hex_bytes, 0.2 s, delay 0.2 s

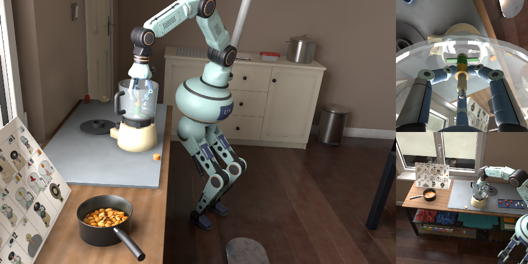R -208 475 1422, -4 100 -6, 48 -3 -88, 21, tips 0 -18 146, 16 10 146, -16 10 145. Base. Camera 694, 3 39 92, 100 -9 0

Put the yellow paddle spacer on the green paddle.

800800800800800800CD48007BD80A83C82980C7C281F809800800800
